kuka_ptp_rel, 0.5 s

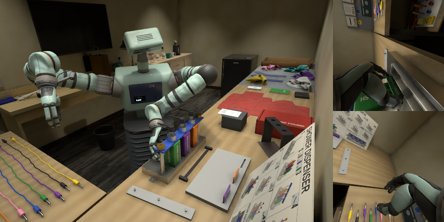R joints 121 92 -83 99 118 -83 55, 574 -327 280, 0 0 -100, 100 9 0, 36, tips 13 15 104, 20 63 106, 5 64 105. L joints 118 36 -106 116 66 -92 91, 537 25 52, 47 48 -74, -71 70 0, 37, tips 13 -6 105, 13 -74 105, 5 -38 52. Torso joints 147. Base. Camera 1206 -61 544, -91 15 -40, 18 98 -6

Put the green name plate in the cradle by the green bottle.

R: GRIP(36.2)
L: PTP_REL {A1 -0.08, A2 -0.14, A3 -0.07, A4 0.13, A5 -0.02, A6 -0.24, A7 0.34}
L: GRIP(22.4)
L: SET_thumb({thumb_x -0.1, thumb_y 10.6, thumb_z 1.0})
L: SET_index({index_x -0.6, index_y -10.2, index_z 0.0})
